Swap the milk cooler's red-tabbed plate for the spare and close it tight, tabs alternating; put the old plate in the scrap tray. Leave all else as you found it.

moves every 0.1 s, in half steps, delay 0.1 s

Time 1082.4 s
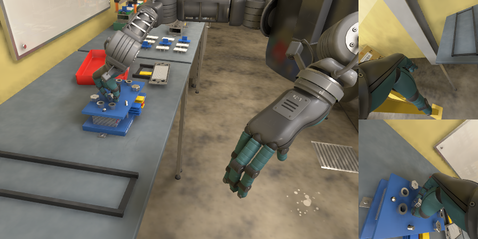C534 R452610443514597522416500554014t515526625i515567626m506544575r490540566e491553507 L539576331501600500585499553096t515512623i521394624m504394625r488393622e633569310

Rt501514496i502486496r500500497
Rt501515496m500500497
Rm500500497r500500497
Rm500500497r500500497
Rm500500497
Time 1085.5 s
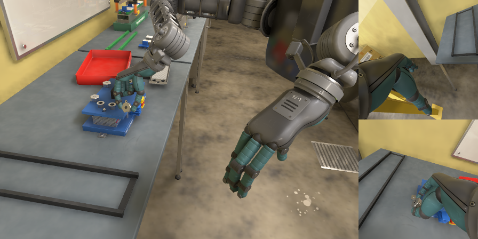C534 R471601415489594466405500531013t515527624i516566625m507545563r490542556e492547513 L539576331501600500585499552096t515512623i521394624m504394625r488393622e633570310

R526512465463484508500
R526520465463484508500
R526528465463484508500e508530515
R524542467463486506500e508538515
R523558471464486504500t503513497i502486496r500501500e509548511 L500500500
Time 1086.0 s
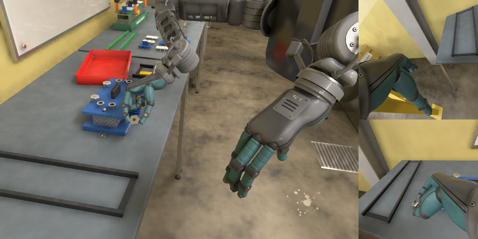C534 R477606404489576435401500517013t515527624i516566625m507545563r490542556e494555519 L539576331501600500585499553096t515512623i521394624m504394625r488393622e633570310

R518572480474490503500e506546501
R511574489486494502500
R503568494
R500558498
R498540500
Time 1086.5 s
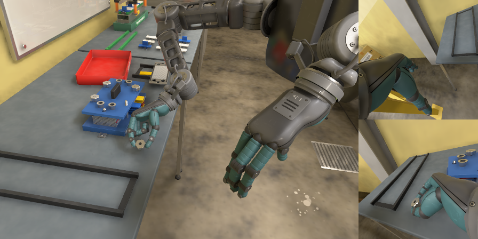C534 R481623399492564424400500510013t516527624i516566625m507545563r490543556e496566519 L539576331501600500585499553096t515512623i521394624m504394625r488393622e633570310

R500526502
R498514502
R500506500
R500504500
Rt500514497
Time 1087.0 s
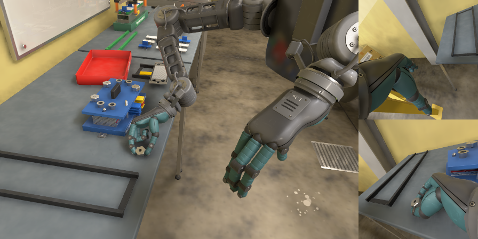C534 R481628400492564424401500510013t517527624i516565625m507545563r490543556e496569518 L539576331501600500585499552096t515512623i521394624m504394625r488393622e633570310

R500502500
hold
Rt500510497i501490497
Rt500504499i500497499
Rt500499500i500501500
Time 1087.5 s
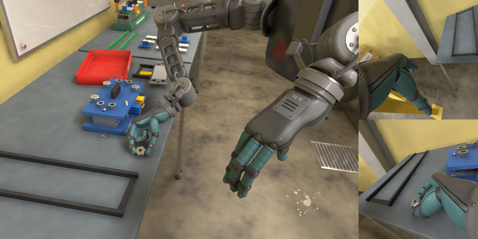C534 R481628400492564424401500510014t516526624i516565625m507545563r490543556e496569518 L539576331501600500585499552096t515512623i521394624m504394625r488393622e633570310

Rt500497500i500503500
Rt500495500i500505500
Rt500492500i500509500m500499505r500498504
Rt499494500i499510500m500500506r500499505
Rt499497500i499509500m500500506r500499505
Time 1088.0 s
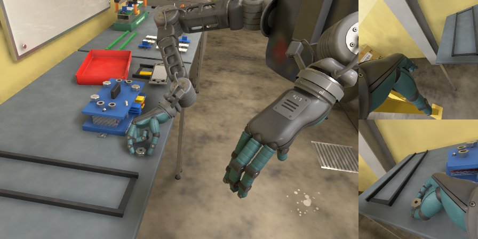C534 R481628400492564424401500510024t516520624i516573625m507544566r490542558e496569518 L539576331501600500585499553096t515512623i521394624m504394625r488393622e633570310

Rm500500506r500499505
Rr500499505
Rm500499504r500499504
Ri499501500
R500498500i499500500
R500482500i499499500
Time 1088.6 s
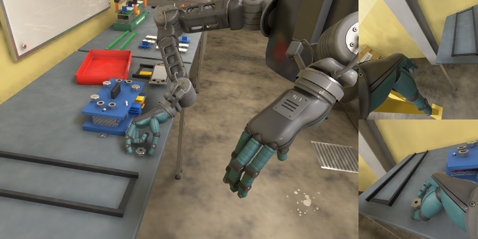C534 R481628400492564424401500510028t515518624i515578625m507544574r490541566e496569518 L539576331501600500585499553096t515512623i521394624m504394625r488393622e633570310

R498458500504500500500
R494426499526502499500i500498500e491472495
R490404499550504496500i501498500e480448468
R490394499570504492500
R486396504575504489500
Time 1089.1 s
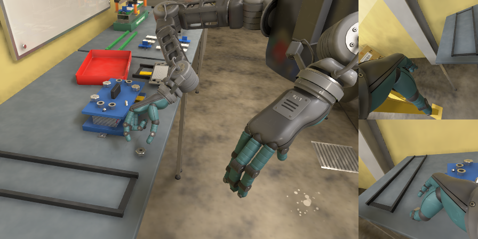C534 R480615400492577437401500512027t515518624i515577625m507543574r490541566e494563516 L539576331501600500585499553096t515512623i521394624m504394625r488393622e633570310

R491410505563504490500
R495430507543502493500e491436445 Le500502500
R497462504524502495500e497456472
Re500478486
Le500500500
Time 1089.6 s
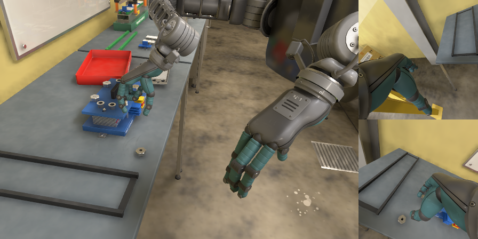C534 R478596403497598478401500515026t515518624i515576625m507543574r490541566e490546501 L539576331501600500585499553096t515512623i521394624m504394625r488393622e633570310

R500500500
R500498500
hold
hold
Rt500499500i500501501m500500501
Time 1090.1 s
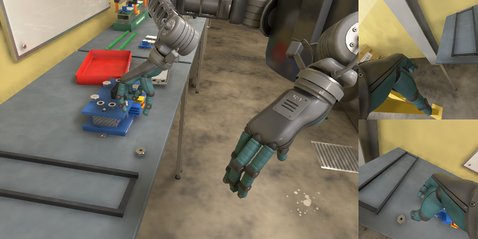C534 R478596404497598479401501516026t515518624i515576625m507543574r490541566e490545500 L539576331501600500585499552096t515512623i521394624m504394625r488393622e633570310

Rt499493501i501509502m499501512
Rt499482501i504518501m498514534
Rt500474499i505525498m499544547
Rt500477498i506520498m501558538
Ri505513498m502548517
Rm501526502
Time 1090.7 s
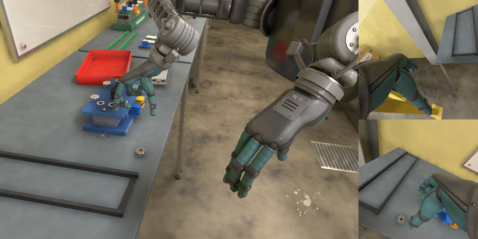C534 R478596404497598479401500516082t515494624i520601625m505580623r490541566e490545500 L539576331501600500585499553096t515512623i521394624m504394625r488393622e633570310

hold
hold
hold
R488500522502504500500t500516501i500488501m500488500
R475500545502508500500
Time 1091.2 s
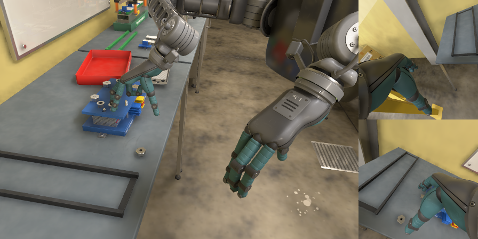C534 R478596404497598479401500516096t515488623i523605625m506606625r490541566e490545500 L539576331501600500585499553096t515512623i521394624m504394625r488393622e633570310

R467498560504510500500t500514501i500489500m500489500
R466498567506514499500t500511500i500491499m500488500
R464498567506518499500t500513500i500490500m500488500
R464498567506518499500t500512500i500489500m500488500
R464498569508520499500t500510500i500488500m500488500
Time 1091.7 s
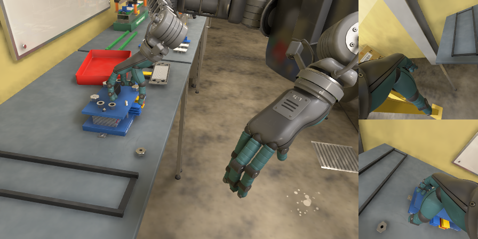C534 R469596419495598483404500526061t515510625i523586625m506587626r490541566e492545512 L539576331501600500585499552096t515512623i521394624m504394625r488393622e633570310

R464498569508522497500t500499500i501500500m500499500
R464498567508522497500t501504499i500498500m500497499r500500499
R464498567508522497500t500499500i500499500m500499500r500499500e512492531
R464498569508522497500t500505499i500494499m500495499 Le500500500
R464498569508522497500t500502500i500496500m500496500r500500501
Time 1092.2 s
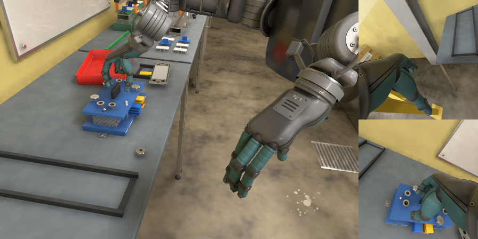C534 R460595437495599490410500545045t515518624i524578626m506578625r490540565e495545522 L539576331501600500585499553096t515512623i521394624m504394625r488393622e633570310

R462498567508522497500t500504500i500498500m500499500
R464502567507520495500t501509499i500497500m500497500r500501498
R462498569505520495500t500502500i500498500m500499500r500500499
R464498569506518497500t500506499i500495499m500495499r500500498
R463502565506516497500t499495501i500501500m501500500r500500501
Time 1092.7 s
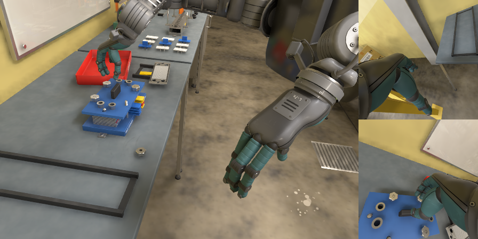C534 R450595456498600497421500561033t516525624i524573625m506573625r490541565e498545529 L539576331501600500585499552096t515512623i521394624m504394625r488393622e633570310

R467508558504514498500i500501500
R479516541502508498500m500502501
R488520522502504500500
R497514506
hold
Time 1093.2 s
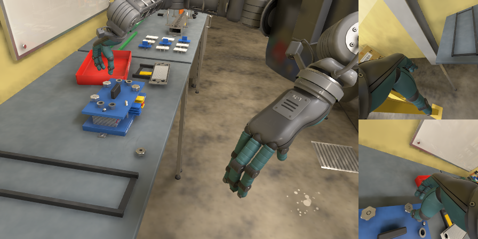C534 R443597469500600500428500569037t515521625i524573625m506574625r490541566e500547534 L539576331501600500585499553096t515512623i521394624m504394625r488393622e633570310

hold
hold
R500518500500510500500
R500536500500522500500
R500548500500532500500
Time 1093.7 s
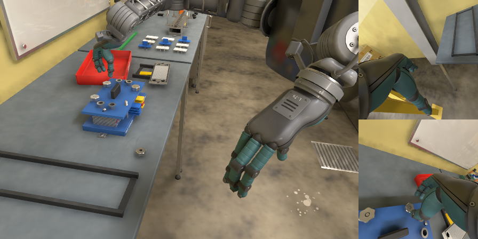C534 R443601469500600500431499573038t515521625i524573625m506574625r490541566e500547533 L539576331501600500585499552096t515512623i521394624m504394625r488393622e633570310

R500548500500534500500
R500540500500526500500
R500526500500516500500
R502512500
R500504500
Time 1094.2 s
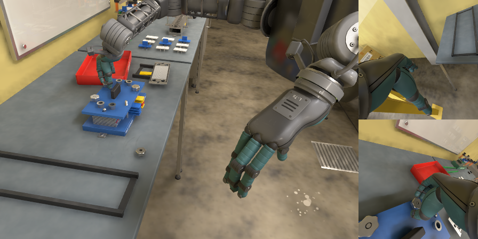C534 R443610469500600500449500586038t515521625i524573625m506574625r490541566e497551528 L539576331501600500585499553096t515512623i521394624m504394625r488393622e633570310

hold
hold
R502500500
R502500498500498500500t500507500i500496500m500495500e498492498
hold
Ri500496500m500495500
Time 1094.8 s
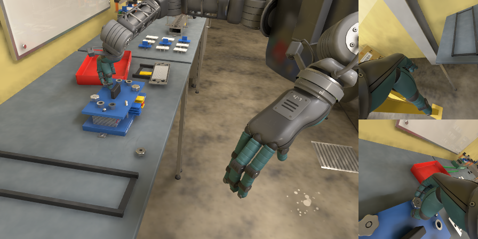C534 R443611469500600500448500586033t515523625i524571625m506571626r490541566e497550527 L539576331501600500585499553096t515512623i521394624m504394625r488393622e633570310

Rt500505500i500496500m500495500
Rt501500500i500496501m500495500
Ri500496501m500494500
Rt501506499i500499500m500498499
Rt501516496i499496498m500495497r500500498
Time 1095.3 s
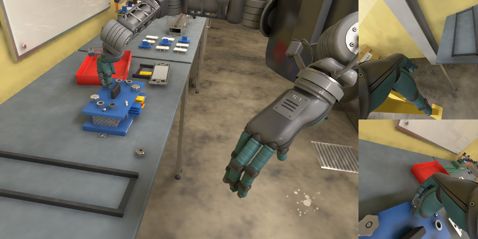C534 R443611469500600500448500586025t515526625i524566626m506565626r490541566e497550527 L539576331501600500585499552096t515512623i521394624m504394625r488393622e633570310

Rt502524492i499492496m500492495r500500497
Rt502524492i499490497m500490496
Ri499489497m499488496r500500497
Ri498489497r500500497
hold
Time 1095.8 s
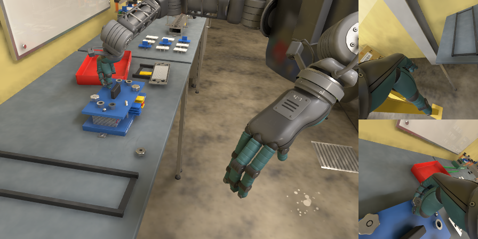C534 R443611468500600500448500585021t515530624i524566625m506566625r490541562e497550527 L539576331501600500585499553096t515512623i521394624m504394625r488393622e633570310

Rr500500497
hold
hold
Rr500501498
hold
R500498502
Rr500501499
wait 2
R500498502500484500500t504533486i498484495m500483493
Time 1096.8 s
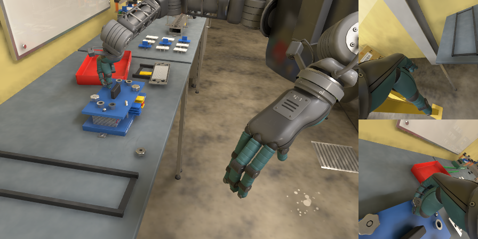C534 R443611468500600500448500585021t515530624i524566625m505566625r490542557e497550527 L539576331501600500585499553096t515512623i521394624m504394625r488393622e633570310

R500498502500466500500t506542479i497479492m500479490
R500498504500448500500t506543478i497478492
R500500504498432500500t504543477m499479489
R498500502498420500500t501543477m499480490r500501499
R498498502498416500500t497543477i497477491m500482491
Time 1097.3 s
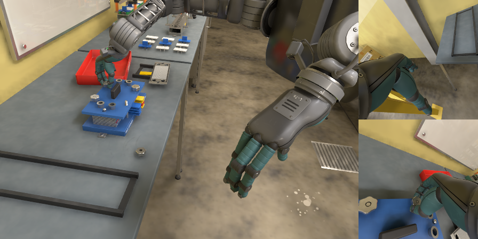C534 R443611469500600500422500562019t522530624i524566625m505562624r490543556e502550536 L539576331501600500585499552096t515512623i521394624m504394625r488393622e633570310

R498498502498414500500
R498498498498412500500t489541478i496475490m501486493
R495498495498412500500
R497496492498414500500t484539479
R499496492496416500500
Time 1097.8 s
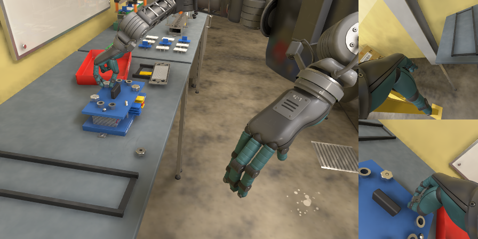C534 R443611470500600501401500490015t529533623i525567625m504559624r490543555e513551551 L539576332501600500585499552096t515512623i521394624m504394625r488393622e633570310

R499498490496424500500t484540478i497473489m502485492
R501498488498452500500
Ri499471489m500485493
Rt502541479i495479492m498479491
Rt518532487i496487495
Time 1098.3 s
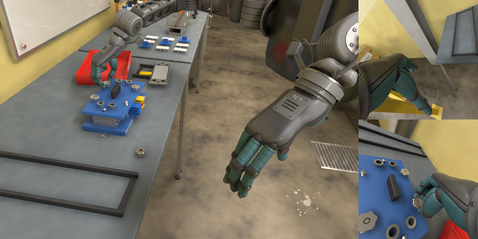C534 R443611468499600500418500442011t496536620i525560624m508565625r490543555e517551555 L539576331501600500585499553096t515512623i521394624m504394625r488393622e633570310

Rt517513494i498491496m499486492
Rt509495503i500499499m499493495r500499502
Rt509475511i501510502m499505499r500497506
Rt508460514i501517503m500512501r500498506
Rt506458513i501517502m500512501r500497507
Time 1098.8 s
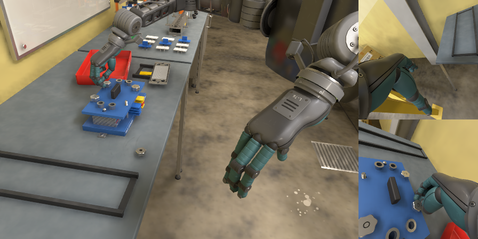C534 R442610468499600500419499442000t507558612i523560623m507563624r490542558e517551555 L539576331501600500585500553096t515512623i521394624m504394625r488393622e633570310

Rt507457509i500511501m499510501r500499506
R509520507502500496500t506462504i500503500
Rt507460503
R517522508t507460502
Rt505465501
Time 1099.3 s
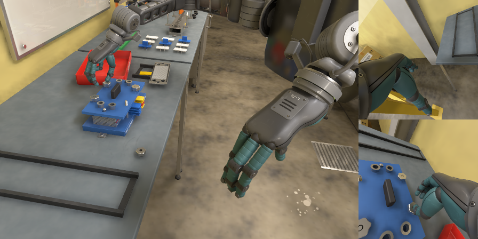C534 R440608468498600499419498442031t516529621i524575625m506575625r490540566e517551555 L538576331500600500585500553096t515512623i521394624m504394625r488393622e633570310

Rt500493500
Rt500494501
Rt500497501
Rt500496500
Rt499496500
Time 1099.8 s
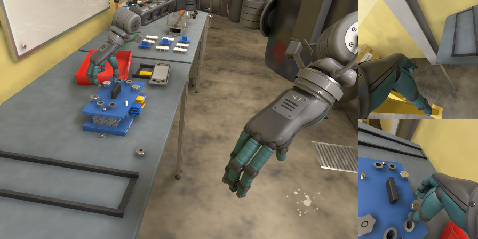C534 R442609468500600500419499441046t518514625i524575625m506575625r490540566e517551555 L539576331501600500585499553096t515512623i521394624m504394625r488393622e633570310

hold
R505506505t498496500
R505500505t498496500
R505492505t497497500
R502484504
R502482502500506500500t498502500i500498500m500497500
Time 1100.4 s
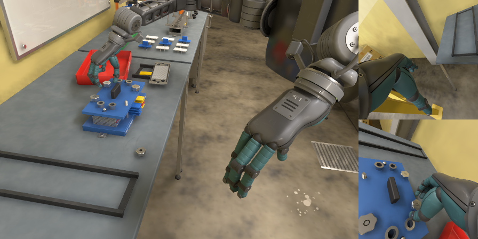C534 R443609468500600500419500442044t516516624i524575625m506575625r490540566e517551555 L539576331501600500585499552096t515512623i521394624m504394625r488393622e633570310

R502488500500534500500t500506500i500497500m500498500r500500499
R500496500502564500500t501515498i499494499m500495499r500500497
R500502500502584500500t500502500i500499500m500499500r500501500e471492473 Le500498500
R500502500502598500500t500504500i500498500m500497500
R498498500502608500500t500496501i501502501m500501501r500500502
